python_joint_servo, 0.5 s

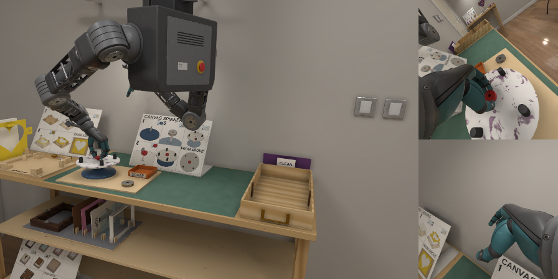R joints 9 12 -17 133 -29 -97 71, 515 -249 389, 52 6 -85, 50 -83 25, 48, tips 15 3 124, 15 90 125, 6 44 74, -10 40 66. L joints 59 12 -90 58 102 -82 -115, 443 21 100, 1 0 -100, 92 40 1, 24, tips 15 -28 124, 23 -67 125, 6 -67 124, -10 -40 65. Torso joints 607. Base. Camera -767 862 533, 55 -81 -23, -82 -57 5
right.servo_j([0.153, 0.207, -0.297, 2.318, -0.508, -1.684, 1.238])
right.gripper.move(0.048)
right.move_thumb(0.015, 0.003, 0.124)
right.move_index(0.015, 0.090, 0.125)
right.move_middle(0.006, 0.044, 0.074)
right.move_ring(-0.010, 0.040, 0.066)
left.servo_j([1.024, 0.202, -1.565, 1.016, 1.772, -1.435, -2.005])
left.gripper.move(0.024)
left.move_thumb(0.015, -0.028, 0.124)
left.move_index(0.023, -0.067, 0.125)
left.move_middle(0.006, -0.067, 0.124)
left.move_ring(-0.010, -0.040, 0.065)
torso.move(0.607)
base.move(0.000, 0.000, 0.000)

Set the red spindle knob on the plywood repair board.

right.servo_j([0.151, 0.208, -0.296, 2.318, -0.508, -1.684, 1.239])
right.move_thumb(0.015, 0.004, 0.125)
right.move_index(0.015, 0.090, 0.126)
left.servo_j([0.925, 0.468, -1.491, 1.373, 1.681, -0.971, -1.287])
left.gripper.move(0.006)
left.move_thumb(0.019, -0.057, 0.113)
left.move_index(0.022, -0.053, 0.121)
left.move_middle(0.005, -0.052, 0.119)
left.move_ring(-0.010, -0.040, 0.059)
